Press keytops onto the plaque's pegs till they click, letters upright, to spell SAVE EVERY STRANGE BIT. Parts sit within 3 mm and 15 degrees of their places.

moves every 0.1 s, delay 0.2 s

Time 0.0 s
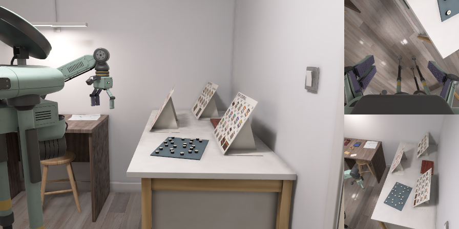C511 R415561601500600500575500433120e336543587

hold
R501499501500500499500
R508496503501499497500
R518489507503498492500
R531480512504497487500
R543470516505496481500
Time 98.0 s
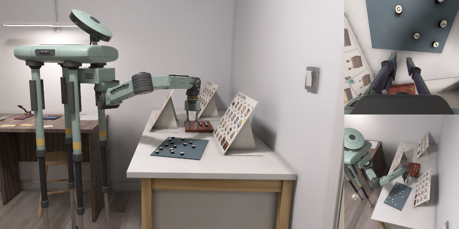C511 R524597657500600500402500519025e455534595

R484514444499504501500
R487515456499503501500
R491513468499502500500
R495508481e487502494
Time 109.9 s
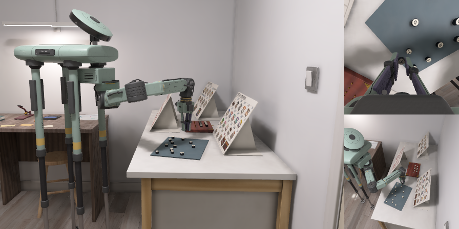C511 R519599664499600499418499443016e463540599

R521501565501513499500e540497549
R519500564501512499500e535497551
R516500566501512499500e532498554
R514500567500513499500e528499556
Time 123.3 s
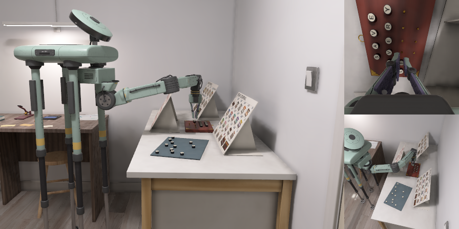C511 R537598741500600500400500495015e494539659

R495499436500488501500e486498442
R493500435499488500500e483499444
R491500436499488500500e479501445
R489500438500488501500e476501448
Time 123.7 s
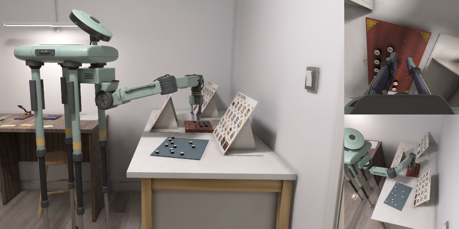C511 R536597715500600501402500478025e488538634

R486500438500488501500e472500450
R483501439499488501500
R481500441499488501500
R479500441499487501500e462504456
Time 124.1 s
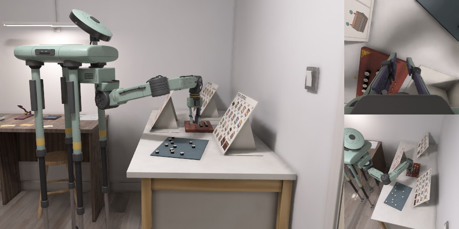C511 R529597686501600500409501460025e476538613

R476500443500488500500e458502459
R474500443500488501500e455504461
R471500443500488501500e452505464
R469501445499488501500
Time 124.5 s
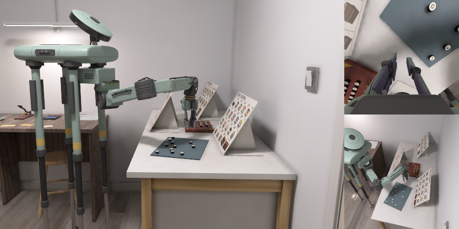C511 R520597665501600500416501446025e457540595

R466504445499488500500
R464507447500488500500
R464512450500489501500e444513479
R466514456499490501500
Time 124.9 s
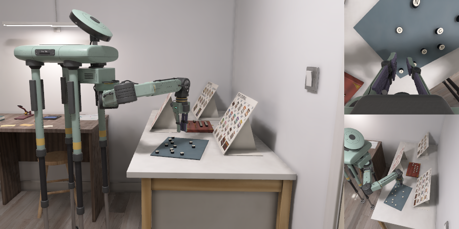C511 R504599639501600501429501430025e434545582

R472514465499492501500
R479513474499494501500
R487509485500496501500
R494504493
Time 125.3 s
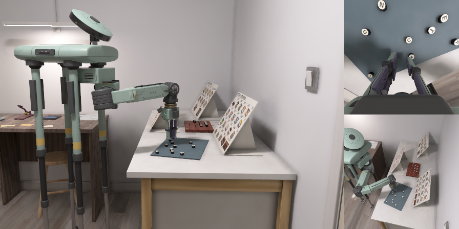C511 R493604625500600500437500422025e415550577

hold
hold
R500501500
hold
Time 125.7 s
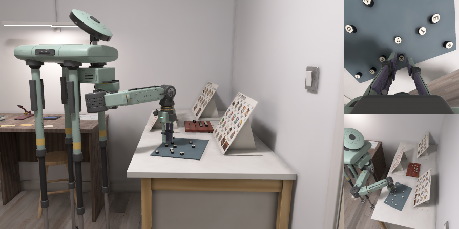C511 R490605622500600500439500421025e413551577

hold
hold
R499505501
R499510501
R499512501
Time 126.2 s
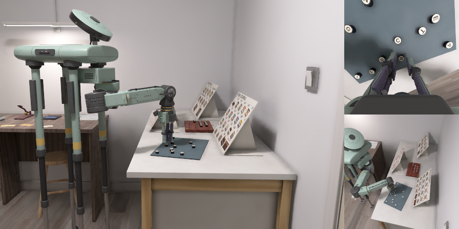C511 R490606622500600500439500421025e413552577

R500510500499500500489
R500506500
R500503500
hold
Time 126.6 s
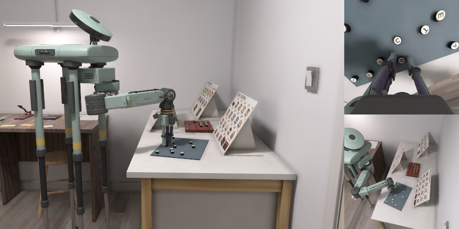C511 R490610622499600500439499421023e413554576

R500499500500500500491
R500493500500500500491e498493500
R501485501500499500491
R505479508500495500500
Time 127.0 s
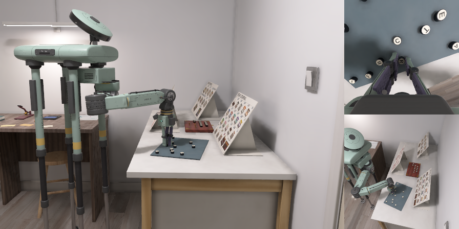C511 R490610622499600500439499421017e413553577

R512478518500490500500
R521482532500482500500
R527487545500475500500e552491512
R532492556500469500500e562493518
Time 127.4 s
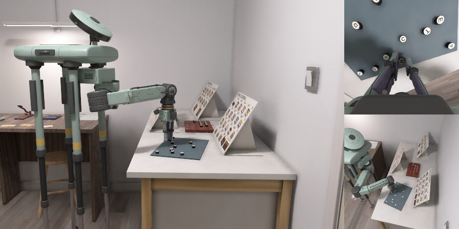C511 R494602627500600499447499415016e422549578

R534496562501466500500e566496525
R534499566501465500500e567501531
R532500567501465499500e564503537
R530500567501464499500e559503541
